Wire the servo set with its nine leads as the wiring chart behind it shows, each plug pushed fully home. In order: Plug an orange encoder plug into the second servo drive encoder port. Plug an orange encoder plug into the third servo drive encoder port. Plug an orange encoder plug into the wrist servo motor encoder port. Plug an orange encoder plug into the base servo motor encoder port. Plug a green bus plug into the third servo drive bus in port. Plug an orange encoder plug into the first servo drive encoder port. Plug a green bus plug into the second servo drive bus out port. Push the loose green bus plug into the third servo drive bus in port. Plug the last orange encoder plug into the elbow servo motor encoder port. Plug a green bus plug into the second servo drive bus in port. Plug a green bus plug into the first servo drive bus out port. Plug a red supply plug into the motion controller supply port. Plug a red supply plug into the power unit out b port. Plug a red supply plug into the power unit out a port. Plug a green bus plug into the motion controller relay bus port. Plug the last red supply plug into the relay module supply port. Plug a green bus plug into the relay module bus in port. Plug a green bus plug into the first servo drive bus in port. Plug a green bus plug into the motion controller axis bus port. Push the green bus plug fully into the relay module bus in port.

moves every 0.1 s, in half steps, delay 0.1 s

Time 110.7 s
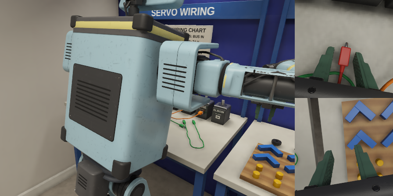C520 R625591438516595526586500449036e608534346 L493641598537586535569500427033e418549548

hold
L500496500
L500480500
L498460499e485474499
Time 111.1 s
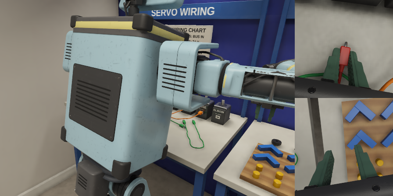C520 R625591438516595526586500449036e608534346 L493641598537586535568500427015e418549548

L496446494
L494446494
L496468494
hold
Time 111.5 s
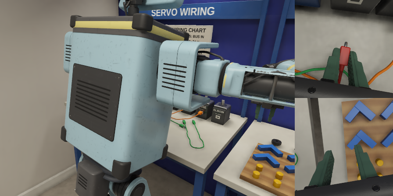C520 R625591438516595526586500449036e608534346 L492631597537586535568500427015e413544548

hold
hold
L478480503500488500500
L452460505500476500500
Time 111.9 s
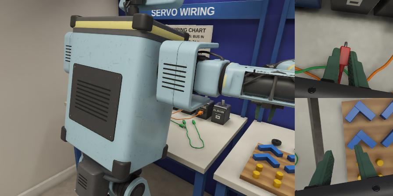C520 R625591438516595526586500449036e608534346 L492629597537586535568500427015e412543547

L429440506500466500500
L413430507497458501500
L406426509497456501500
L400432509499456502500
